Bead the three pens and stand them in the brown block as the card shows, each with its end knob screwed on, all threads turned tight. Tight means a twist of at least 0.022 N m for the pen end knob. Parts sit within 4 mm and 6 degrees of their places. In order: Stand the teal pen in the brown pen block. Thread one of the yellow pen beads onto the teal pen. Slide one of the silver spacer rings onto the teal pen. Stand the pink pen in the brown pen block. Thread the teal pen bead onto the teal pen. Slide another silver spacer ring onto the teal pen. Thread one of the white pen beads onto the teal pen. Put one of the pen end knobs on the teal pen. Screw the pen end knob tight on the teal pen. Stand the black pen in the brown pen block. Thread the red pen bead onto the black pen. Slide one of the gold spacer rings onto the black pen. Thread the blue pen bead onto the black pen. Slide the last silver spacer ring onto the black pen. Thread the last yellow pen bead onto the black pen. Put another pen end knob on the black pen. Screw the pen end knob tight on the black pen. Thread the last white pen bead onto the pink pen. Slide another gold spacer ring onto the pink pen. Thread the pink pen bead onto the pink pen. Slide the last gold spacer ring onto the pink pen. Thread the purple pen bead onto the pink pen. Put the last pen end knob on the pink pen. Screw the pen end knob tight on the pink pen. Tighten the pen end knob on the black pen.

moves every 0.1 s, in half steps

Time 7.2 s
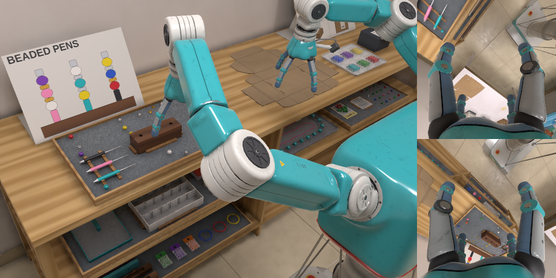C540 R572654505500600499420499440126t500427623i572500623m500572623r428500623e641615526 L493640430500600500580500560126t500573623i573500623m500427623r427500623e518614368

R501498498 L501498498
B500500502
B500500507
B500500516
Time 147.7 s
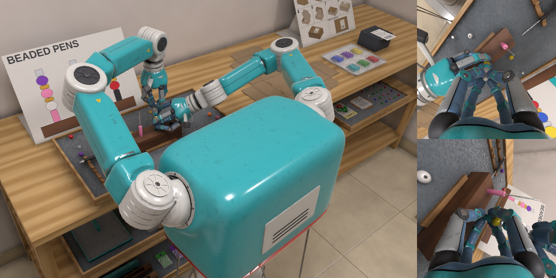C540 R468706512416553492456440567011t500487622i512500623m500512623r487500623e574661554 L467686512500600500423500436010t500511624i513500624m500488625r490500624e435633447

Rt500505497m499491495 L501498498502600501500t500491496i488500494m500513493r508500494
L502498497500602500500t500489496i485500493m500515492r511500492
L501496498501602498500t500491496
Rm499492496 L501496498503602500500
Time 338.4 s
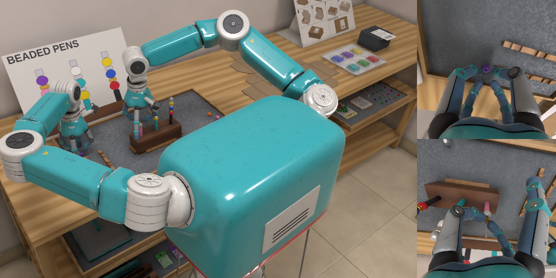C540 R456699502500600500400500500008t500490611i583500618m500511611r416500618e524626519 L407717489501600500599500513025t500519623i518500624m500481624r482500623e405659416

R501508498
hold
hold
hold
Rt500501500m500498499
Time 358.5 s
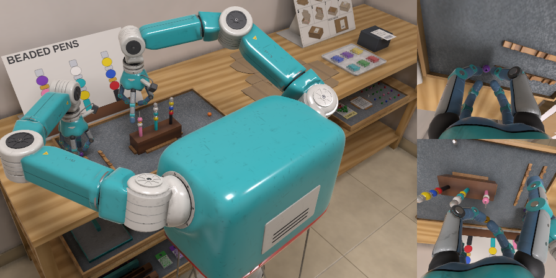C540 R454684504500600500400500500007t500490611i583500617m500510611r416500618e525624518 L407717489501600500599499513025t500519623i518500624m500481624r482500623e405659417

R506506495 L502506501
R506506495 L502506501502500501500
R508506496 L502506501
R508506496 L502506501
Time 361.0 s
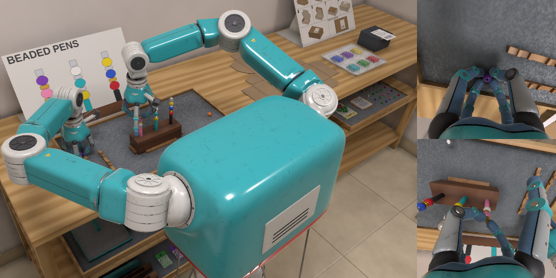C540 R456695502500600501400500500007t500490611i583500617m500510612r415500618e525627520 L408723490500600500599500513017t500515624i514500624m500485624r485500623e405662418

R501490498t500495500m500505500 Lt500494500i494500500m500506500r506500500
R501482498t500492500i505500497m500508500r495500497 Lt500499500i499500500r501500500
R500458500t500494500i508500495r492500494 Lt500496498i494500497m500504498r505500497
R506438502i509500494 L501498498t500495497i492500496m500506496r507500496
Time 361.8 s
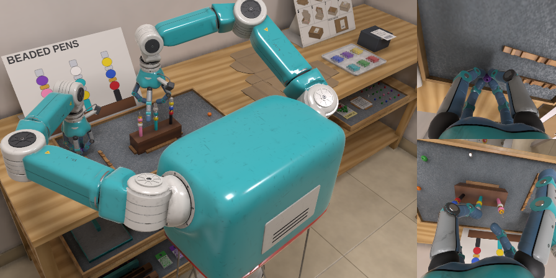C540 R468683506500600501400500500024t500481611i595500610m500519611r409500613e537617526 L410717490499600500599501513012t500513624i512500624m500488623r487500624e406659418

R593510530r497500498e579486547 L565422517
R593514530i501500499e580490543 L572422517
R591518529e580496540 L575422517
R590522527498500499500r496500496e579502537 L577422518
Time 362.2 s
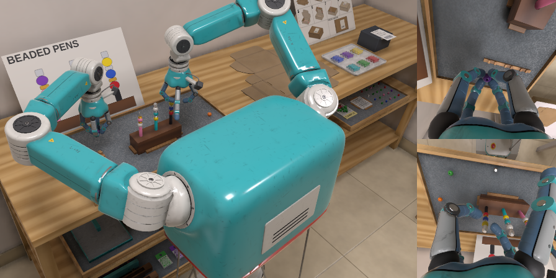C540 R488686513500600501400500500024t500481611i596500608m500519611r407500612e555615536 L425700494499600500599501513012t500513624i512500624m500488623r487500624e409651424

R585526527e574506531 L578426519
R575526524e566508525 L580430520
R554520515e547510518 L583438520
R531514509r499500499e527508510 L581446519
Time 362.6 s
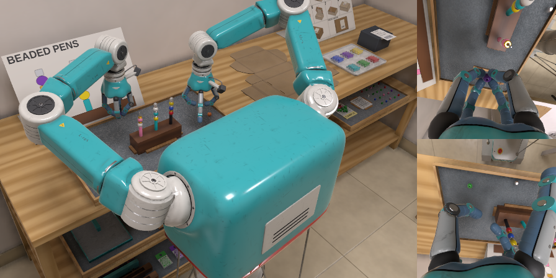C540 R504692518500600500400500500024t500481611i596500608m500519611r404500609e570617541 L443685499499600500599501513012t500513624i512500624m500488623r487500624e416642432

R515510504e512502504 L565466514
R507506500 L544486508
R503502500500500500500 L522500504
L510504500
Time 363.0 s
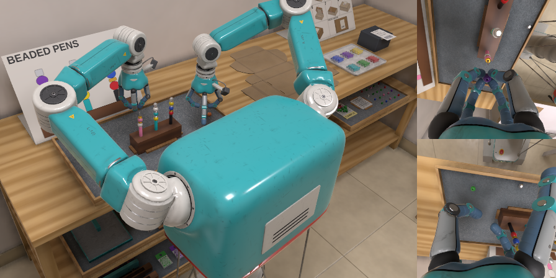C540 R506694519500600500400500500024t500481611i596500608m500519611r404500608e571617542 L453681501499600500599501514012t500513624i512500624m500488623r487500624e421640437

L503504500
L501500498
hold
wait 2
Rt500498502i499500501m500502502r501500501
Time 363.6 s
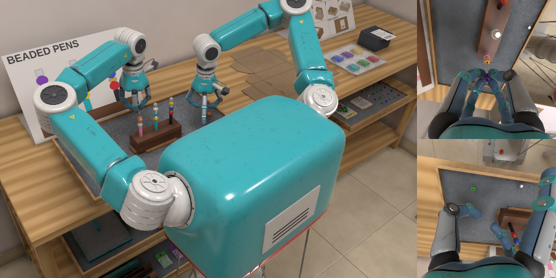C540 R506694519500600500400500500024t500481611i596500608m500519611r404500608e571617542 L454682501499600500599501514012t500513624i512500624m500488623r487500624e421640438

Rt500487509i494500505m500513509r506500505
Rt500469514i485500511m500533514r515500511
Rt500456511i480500513m500547510r520500513
Rt500462504i481500511m500543503r519500511
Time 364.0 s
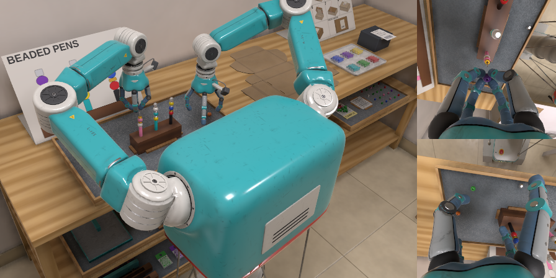C540 R506694519500600500400500500094t500447626i582500619m500554626r418500619e571617542 L454682501499600500599501514012t500513624i512500624m500488623r487500624e421640438

Rt500473498
Rr506500503
hold
hold
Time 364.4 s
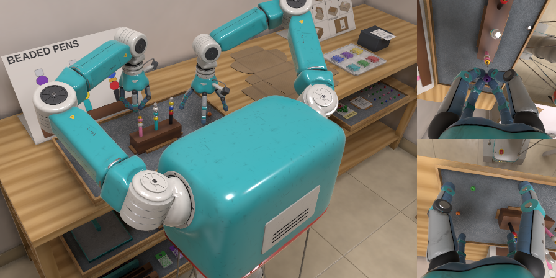C540 R506694519500600500400500500126t500428623i573500623m500572623r427500623e571617542 L454682501499600500599501514012t500513624i512500624m500488623r487500624e421640438

Rt500510500i491500500m500491500r509500500 L504498501
Rt500513500i488500500m500488500r512500500 L506500505
Ri488500500m500488500r511500500 L508502506
Rt500508499i489500499m500490499r510500499 L508502506500502497500i493501496m499504498r507501497
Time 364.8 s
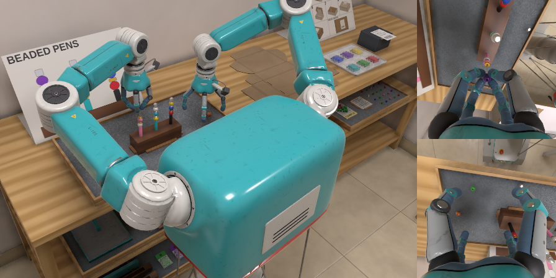C540 R506694519500600500400500500109t500439623i562500623m500561623r438500624e571617542 L455683502499600500599501514012t500513624i512500624m500488623r487500624e422641439

Rt500506500i489500500m500489500r511500500 L508502503
Rt500505500i488500500m500489500r511500500 L508504503
Rt500505500i488500500m500488500r512500500 L505506504
Rt500506500i488500500m500488500r511500500 L503506502
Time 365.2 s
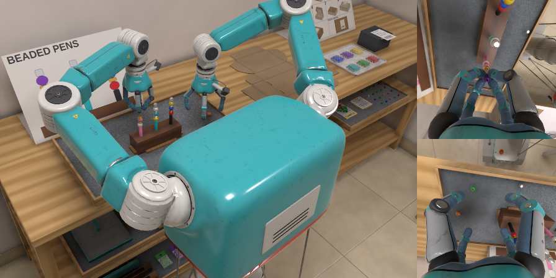C540 R506694519500600500400500500088t500446623i547500623m500548623r451500623e571617542 L456685503500600500599500513012t500513624i512500624m500488623r487500624e422642440

Rt500507500i488500500m500488500r511500500 L501508498i494501497m499504498r507501497
Rt500508500i488500500m500488500r512500500 L501508498
Rt500509500i488500500m500488500r512500500 L501508498
Rt500509500i488500500m500488500r512500500 L501508498
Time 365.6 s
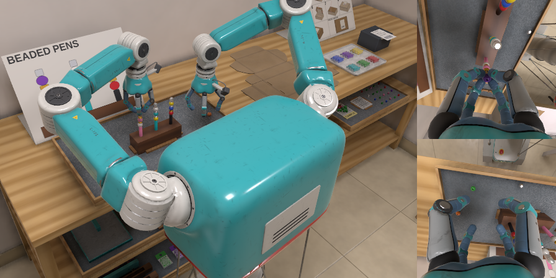C540 R506694519500600500400500500065t500456623i534500623m500534623r464500623e571617542 L456687503501600500599499513012t500513624i512500624m500488623r487500624e422643440

Rt500512500i488500500m500488500r512500500 L500508497
Rt500512500i488500500m500488500r513500500 L498508499
Rt500512500i489500500m500489500r512500500 L498508499
Rt500512500i494500500m500494500r506500500 L500508500
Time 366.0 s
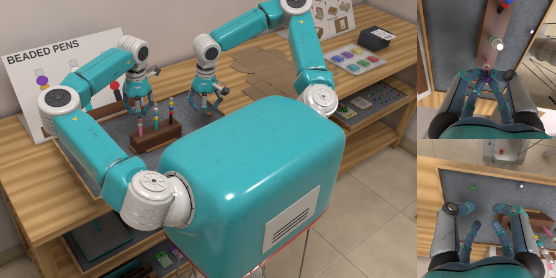C540 R506694519500600500400500500038t500470623i522500624m500522624r478500624e571617542 L455689503501600500599499513012t500513624i512500624m500488623r487500624e422644440

Rt500512500i496500500m500496500r505500500 L501504498
Rt500503499i494500498m500494498r506500498 L501500498
Rt500502498i493500497m500493497r508500497
Rt500501499i499500499m500499499r502500499
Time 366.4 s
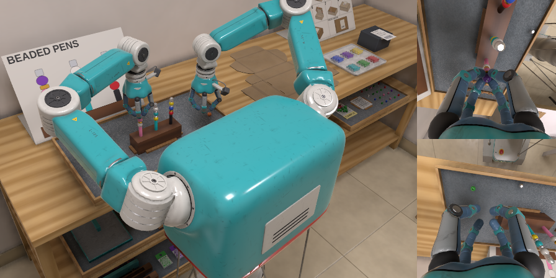C540 R506694519500600500400500500025t500477622i515500622m500516622r484500622e571617542 L455690503500600500599500513012t500513624i512500624m500488623r487500624e422645440

Rt500505499i497500499m500497499r503500499
hold
R500498497r502500499 Lt500496498i495501498m499503499r506501498
R496500489500492500500t500499502i504500502m500504502r496500502 Lt500498499i498500499m500501499r502500499
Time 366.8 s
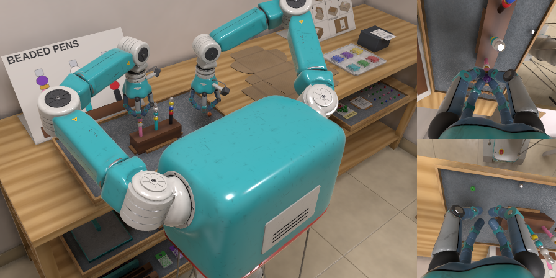C540 R506694519500600500400500499019t500481622i514500621m500514621r486500621e571617542 L455690503500600500599500513012t500513624i512500624m500487623r487500624e422645440

R488504476500484500500t500499501i501500501m500501501r499500501 L501496498t500501500i501500500m500499500r499500500
R481518463500476500500t500501500i499500500m500499500r501500500 L501494498t500502500i502500500m500498500r498500500
R477530455500468500500t500501501i503500501m500502501r498500501 L501492498t500503500i503500500m500497500r497500500
R473538452499466502500t500501501m500503501 L501490498t500504500i504500500m500496500r496500500
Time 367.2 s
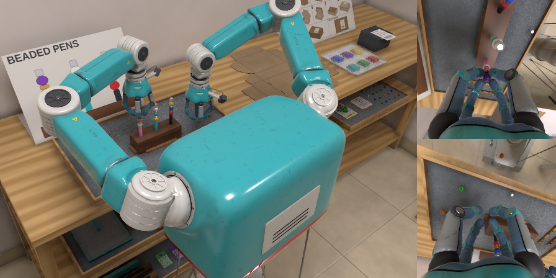C540 R501700511500600500402500479021t500481623i516500623m500516623r484500623e563619541 L455689503501600500599499513017t500516624i514500624m500485623r485500624e422644440

R473540452499466502500 L500484497500498500500t500504500i505500500m500495500r495500500
R474540455500464500500r498500500 L498466493500496500500r497500499
R475542456500464500500m500501500e444520485 L492450487500492500500t500501499m500498500
R477542458499466502500 L484454468500482500500
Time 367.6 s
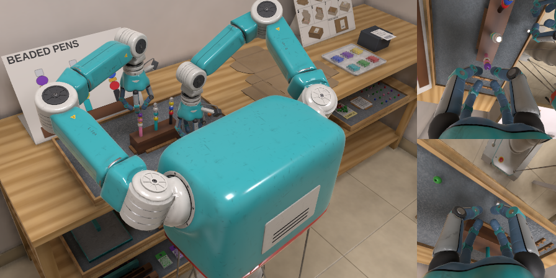C540 R495710501500600500411500454024t500481624i519500623m500518623r482500623e551624539 L454682501501600500598499518024t500519623i519500624m500481623r481500623e421641438

R479542462499468502500 L474470448500472500500
R484532471500476500500 L467490440500466500500i500500499
R492520484502484501500 L466506439500466500500
R496512492502492501500 L469518441499466502500
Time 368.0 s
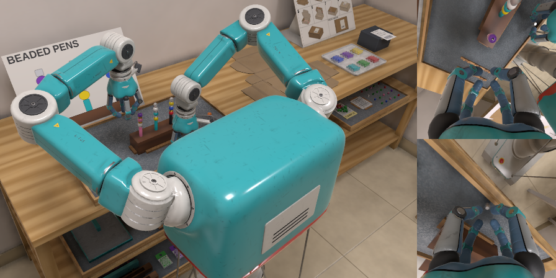C540 R492716496500600500420500440024t500481624i519500623m500519623r481500623e543629537 L447681489500600501591499542024t500519623i518500623m500481623r481500623e413639427

R501506496500496500500 L471528443497466500500
R501502498 L471536446498466499500
L471538448500466500500
L473538450500468500500
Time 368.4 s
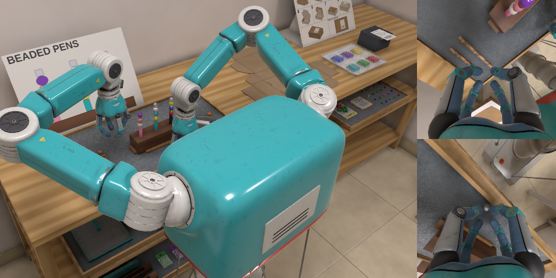C540 R492717496500600500421500439024t500481624i519500623m500519623r481500623e542630537 L440690477500600501577499564024t500519623i519500623m500481623r481500623e406643415

R501496498 L474538448500468500500
L473534447500466500500
L471530448497468500500
L479520459497476500500
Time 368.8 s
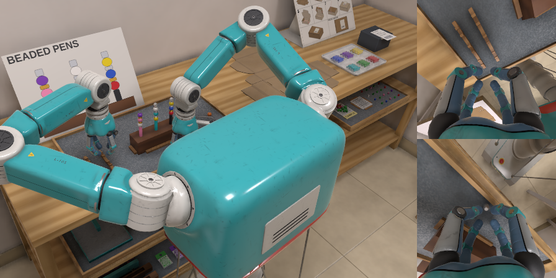C540 R492717495500600500421500439024t500481624i519500623m500519623r481500623e542630537 L433698466500600500560500580024t500519623i519500623m500481623r481500623e402646403

L486510472500484500500
L492504481500490500500
L496500489500494500500e498496486
L499498494e500490493
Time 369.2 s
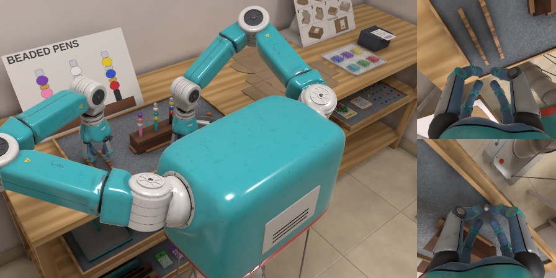C540 R492717495500600500421500439024t500481624i519500623m500519623r481500623e542630537 L432699463500600500554500584024t500519623i519500623m500481623r481500623e401646397

L500498497e502496501
hold
hold
Ri501500500
hold
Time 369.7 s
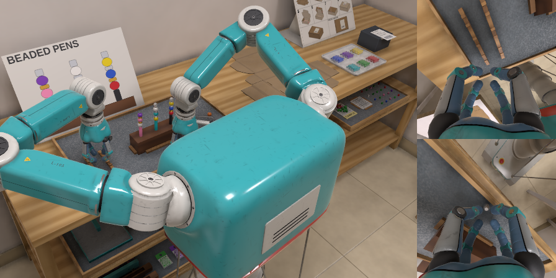C540 R492717495500600500421500439024t500481624i519500623m500519623r481500623e542630537 L431699463500600500554500584024t500519623i519500623m500481623r481500623e401645397

hold
Ri501500500
Ri501500500
hold
Ri501500500
Ri501500500
hold
Ri501500500
Ri501500500
hold
R501498498i503500499
R506504499i503500499
